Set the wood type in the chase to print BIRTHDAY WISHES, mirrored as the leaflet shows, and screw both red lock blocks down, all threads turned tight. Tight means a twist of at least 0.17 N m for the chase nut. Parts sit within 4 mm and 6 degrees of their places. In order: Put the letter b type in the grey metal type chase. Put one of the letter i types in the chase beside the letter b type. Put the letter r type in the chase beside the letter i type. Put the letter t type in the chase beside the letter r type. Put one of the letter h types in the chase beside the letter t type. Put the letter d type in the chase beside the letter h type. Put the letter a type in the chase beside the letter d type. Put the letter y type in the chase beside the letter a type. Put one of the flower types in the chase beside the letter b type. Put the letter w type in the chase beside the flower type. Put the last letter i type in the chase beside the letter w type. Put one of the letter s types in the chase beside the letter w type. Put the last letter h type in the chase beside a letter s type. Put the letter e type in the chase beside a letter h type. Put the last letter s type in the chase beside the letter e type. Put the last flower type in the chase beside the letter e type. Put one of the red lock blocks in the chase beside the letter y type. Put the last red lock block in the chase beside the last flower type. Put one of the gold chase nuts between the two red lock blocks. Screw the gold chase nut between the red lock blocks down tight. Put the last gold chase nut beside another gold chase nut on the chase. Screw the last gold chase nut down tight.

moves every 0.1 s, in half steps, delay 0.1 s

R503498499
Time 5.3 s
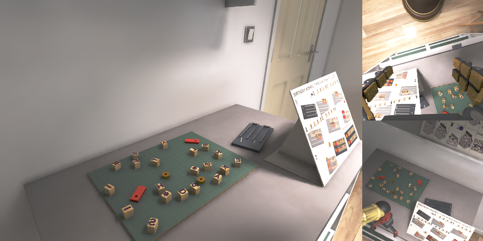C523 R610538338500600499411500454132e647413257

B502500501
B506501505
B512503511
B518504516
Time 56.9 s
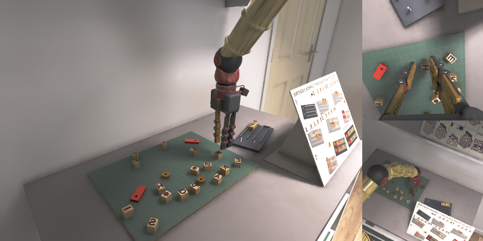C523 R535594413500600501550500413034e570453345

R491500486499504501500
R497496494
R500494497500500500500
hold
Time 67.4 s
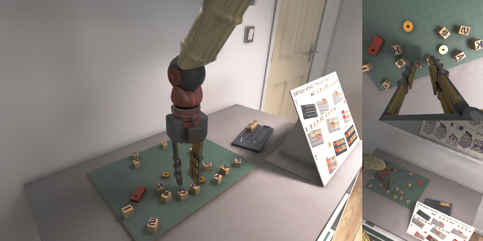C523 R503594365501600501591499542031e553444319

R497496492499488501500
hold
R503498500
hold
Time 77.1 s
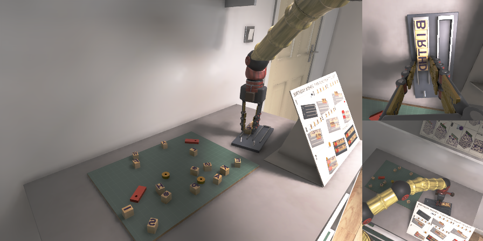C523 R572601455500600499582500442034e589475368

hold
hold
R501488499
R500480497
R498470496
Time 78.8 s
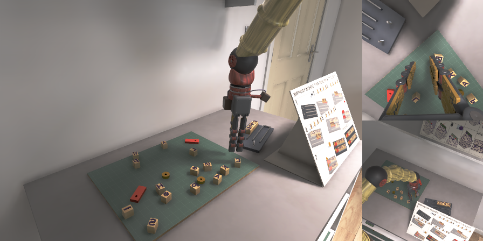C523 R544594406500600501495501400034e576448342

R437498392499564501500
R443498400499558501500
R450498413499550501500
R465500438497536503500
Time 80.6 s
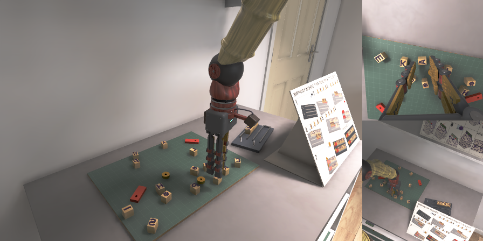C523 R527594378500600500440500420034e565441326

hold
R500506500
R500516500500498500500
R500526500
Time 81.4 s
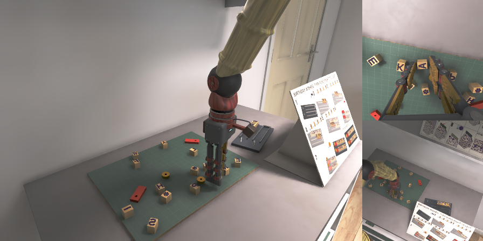C523 R527602378500600500440500420034e563446329

hold
hold
R501496499500500500487
hold
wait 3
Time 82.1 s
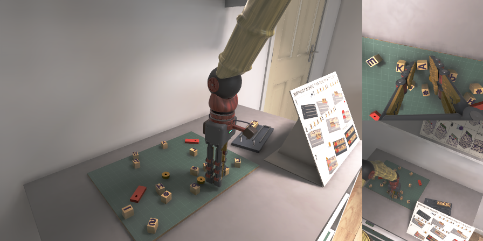C523 R527602378500600500440500420034e563446330

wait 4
R501496499500500500496
hold
hold
hold
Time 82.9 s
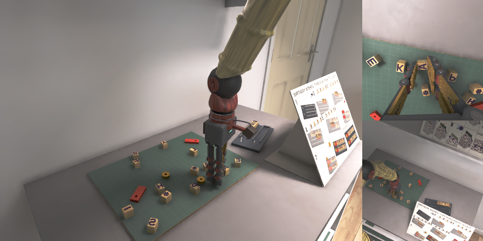C523 R527602378500600500440500420024e563446330

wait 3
R501488499
R503478500
R501464501
R506456505500496500500
R515456522500486500500
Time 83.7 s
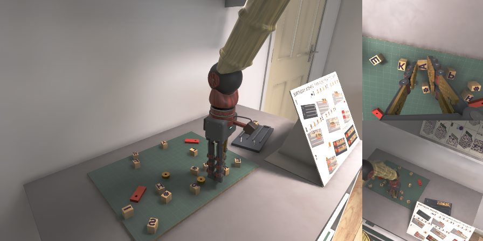C523 R527599378500600500440500420024e564444328

R527464539500474500500
R539476567500458500500
R552488587499446499500
R561496598499438499500
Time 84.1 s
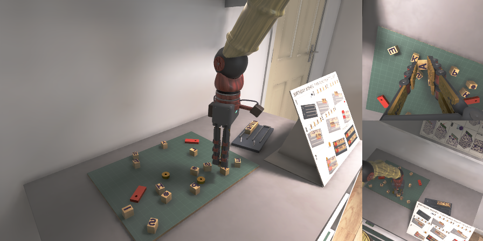C523 R532591387500600500457500410024e569441330

R563498603501436499500
R564496604503434500500
R564496601503434500500
R563496603503434500500
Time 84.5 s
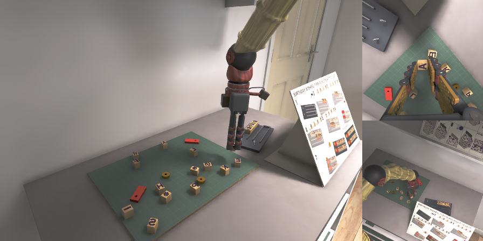C523 R545591409500600498504498400024e576447342

R561498601504434498500
R561498601504434498500
R560498600501434499500
R555502590501440499500
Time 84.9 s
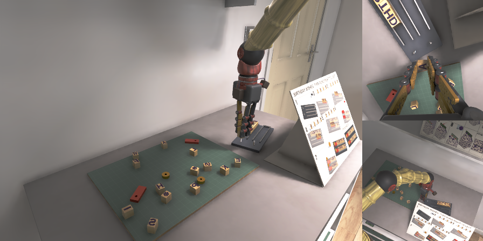C523 R559591432500600499551499414024e583456353

R546508576503450500500
R533508553503464500500
R519504532503478500500
R509498511503490500500
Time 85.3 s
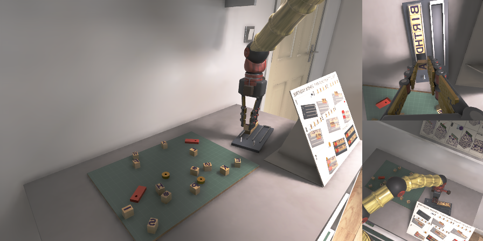C523 R569593449500600499579499439024e588466363

hold
R498496496
hold
hold
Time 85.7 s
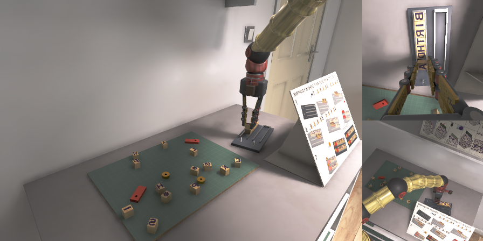C523 R570593451500600500582500442024e588467363

hold
hold
R498496496
hold
hold
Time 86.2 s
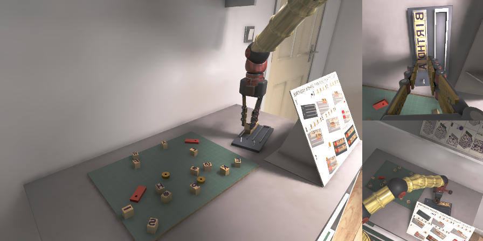C523 R570593451500600500581500442024e588467363

hold
R501504496500498500500
R500514494
R500518494
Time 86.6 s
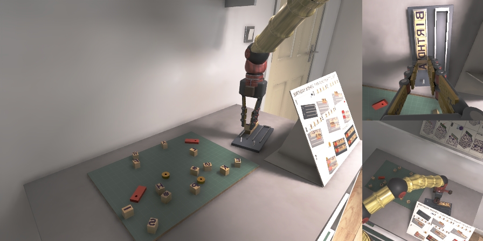C523 R570595450500600499582500443024e588468364

R500514497
R499506499
R499502499
R499502499
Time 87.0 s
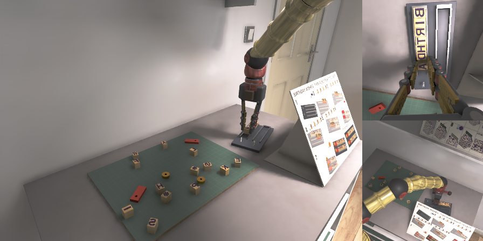C523 R570598450500600499582500443024e588470365

R499506499
R500506500
R501506499
R503502500
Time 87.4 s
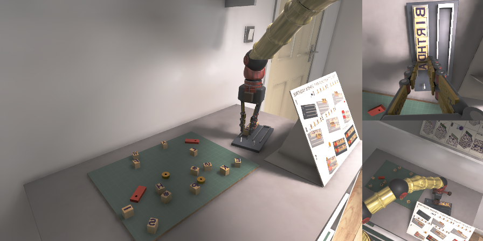C523 R570600451500600499582500443024e588471365

R503498500
hold
hold
R500496497
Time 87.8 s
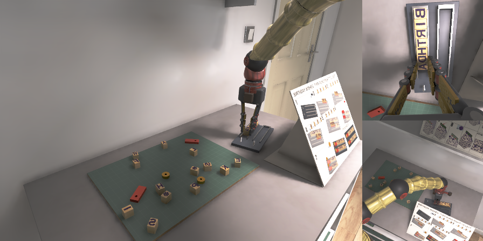C523 R570601451500600499582500443024e588472366

hold
R500496497500500500510
hold
hold
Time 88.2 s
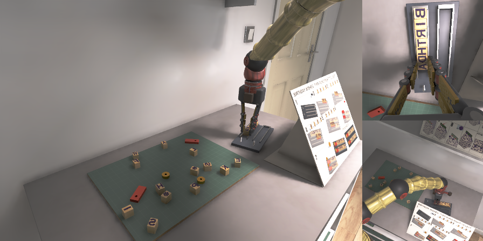C523 R570601451500600499582500443024e588472366

hold
hold
hold
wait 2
R500488497
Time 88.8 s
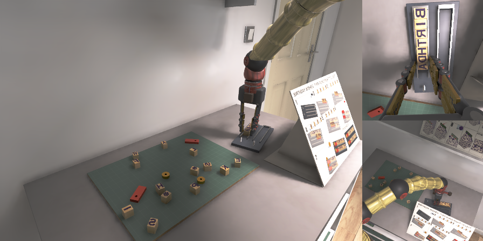C523 R570601451500600499582500443034e588472366

R500480497
R496472496
R487470493500502500500
R467472488500506500500
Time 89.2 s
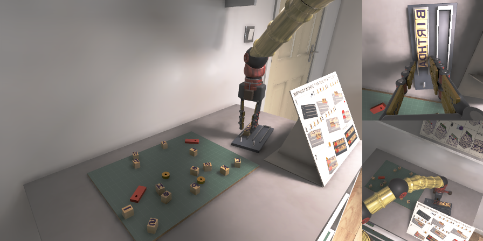C523 R570598451500600499582500443034e588470365

R441480484500510500500
R413488476501516499500
R393494471500520500500
R384496469500520500500
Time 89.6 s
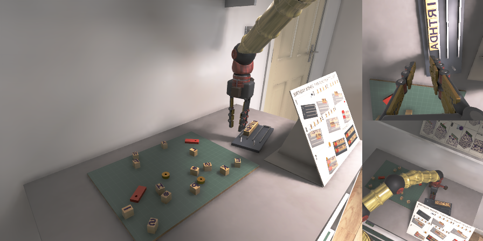C523 R557594448500600500577500437034e581468362

R383496467501520501500
R381496466501522501500
R381496466500522500500
R381496469499520501500
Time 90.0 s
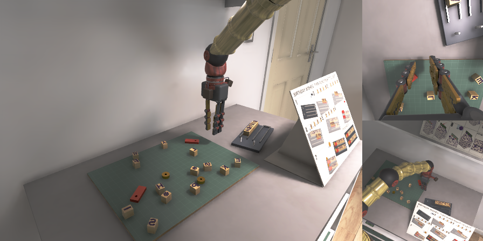C523 R529594441501600500564500424034e568470359

R381496469500520503500
R383496467501522501500
R383496467501522501500
R393496471500518503500
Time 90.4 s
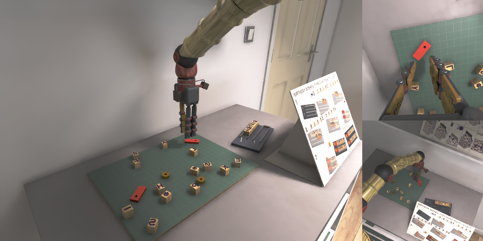C523 R503594435501600500551500414034e555476355

R410500473500516503500
R437498482501512501500
R463498487501506501500
R484496493
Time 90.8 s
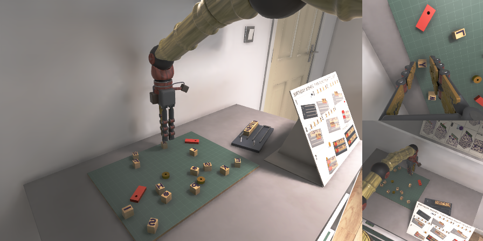C523 R485594430501600500542500409034e544483352

hold
R503496500499500501500
hold
hold
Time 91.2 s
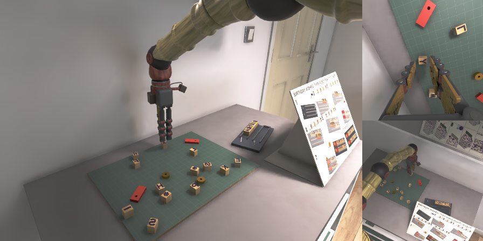C523 R484594430500600500542500409034e543484352

hold
hold
R504496496
hold
hold
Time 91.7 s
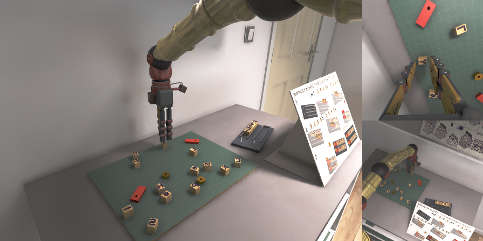C523 R484594430500600499542500409034e544484352

hold
R503504497
R503516494
R501526496
R500528497
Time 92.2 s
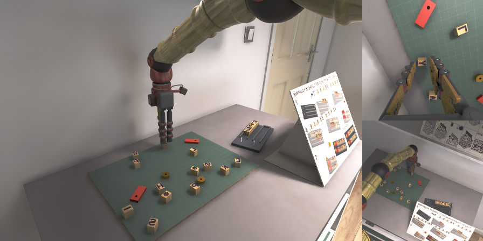C523 R484596430500600499542500409034e544485353

R503522497
R503512497
R503502497
hold
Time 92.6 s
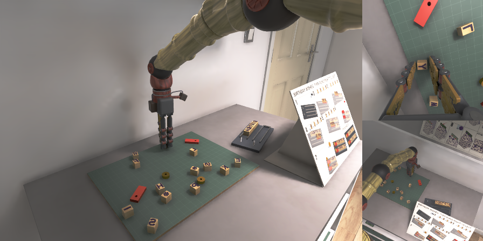C523 R484602430500600499542499409034e543488353

hold
R500496497500500500487
hold
hold
hold
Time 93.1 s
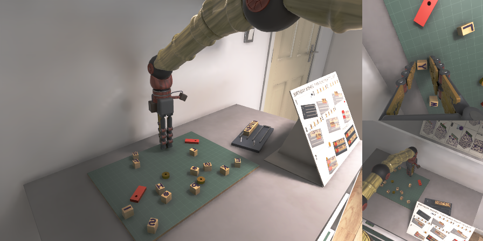C523 R484602430500600499542499409034e543489353

hold
hold
hold
hold
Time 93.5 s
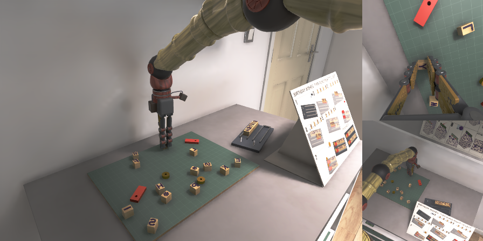C523 R484602429500600499542499409024e543489353

hold
R501496499501500501496
hold
hold
hold
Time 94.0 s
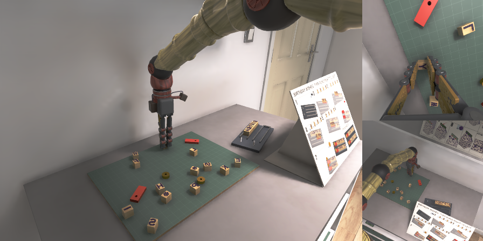C523 R484602430499600500542500409024e543488353

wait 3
R503488497
R503476497
R504462498500502500500
R508456497499506499500
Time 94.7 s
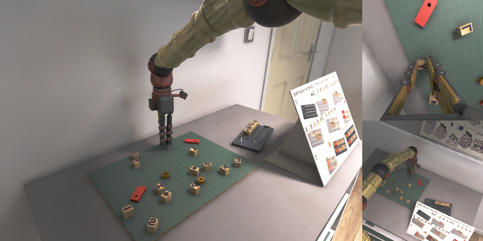C523 R484599430499600500542500409024e543487353

R524456501499520499500
R543462507500538500500
R567474513500560500500
R587486515500576500500
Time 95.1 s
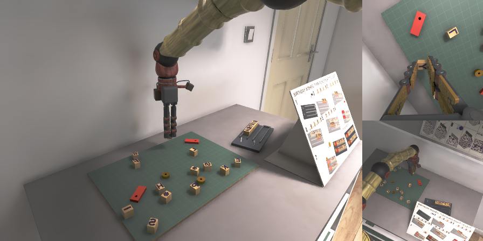C523 R491591431500600500522500402024e547480352

R598494518500586500500
R603496519500592500500
R603498519499594499500
R603496519499592499500
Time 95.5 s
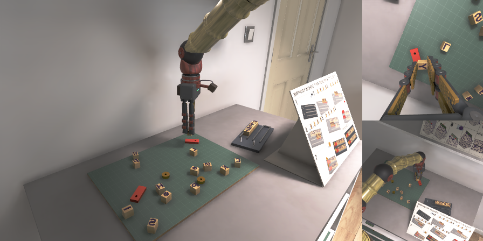C523 R512591435499600500457500410024e557472354

R603496519500592497500
R603494519501594499500
R602496516501594499500
R604496518500594500500
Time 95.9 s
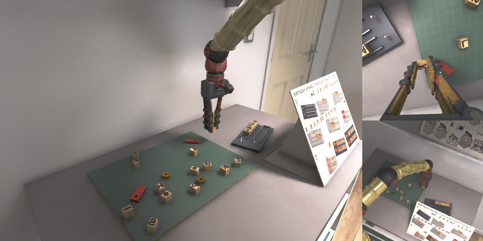C523 R531591440500600500413500451024e568467357

R601496521500594500500
R600498519500592500500
R592504515501582499500
R578506513501570499500
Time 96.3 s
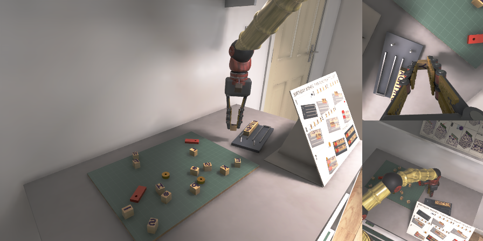C523 R556591445499600500404499527024e580465359

R554506510501552499500
R534504505500532497500
R514500500500514497500
hold
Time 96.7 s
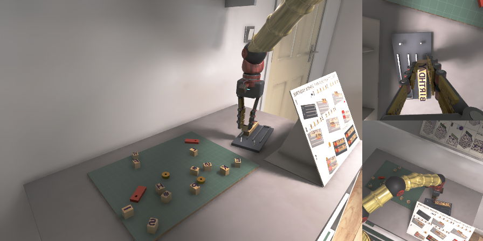C523 R566593447500600500417500556024e586466361

R500496497
R501496499501500501500
R501496499
hold
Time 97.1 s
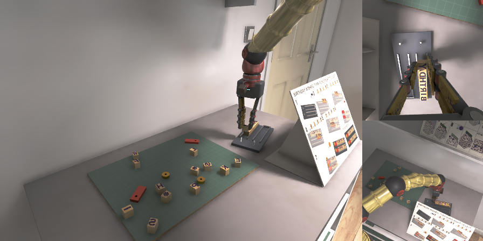C523 R567593447500600500418500558024e586466361

hold
hold
R498496496
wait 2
R500494497
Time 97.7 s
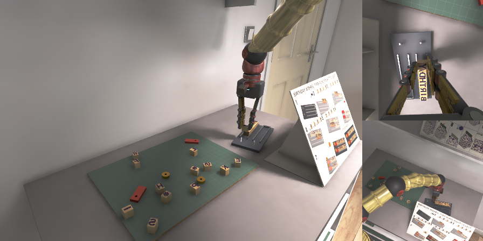C523 R566593447500600500418500558024e586465361

hold
hold
R500506497
R500516497
R501520496
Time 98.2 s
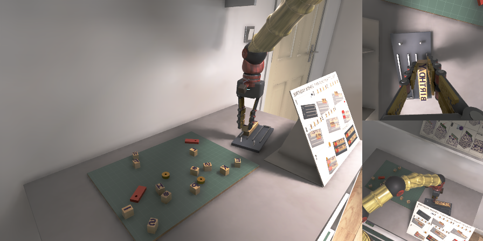C523 R566593447500600500418500558024e586466362

R500514497
R501506496
R503502494
R504502496
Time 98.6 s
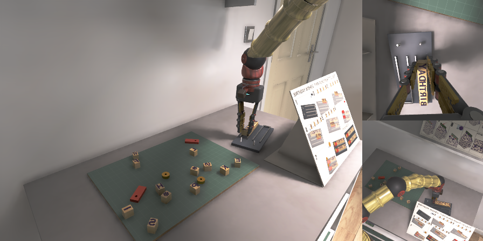C523 R566598447500600500418500558024e586468363

R503506497
R501508499
R500506500
R501500501
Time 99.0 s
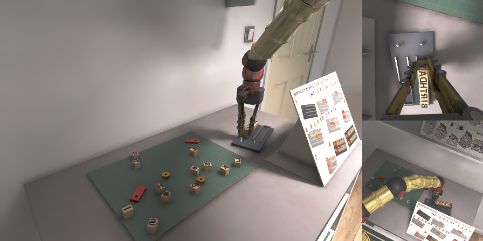C523 R567600447500600500418500558024e586469363

R501498501
hold
hold
hold
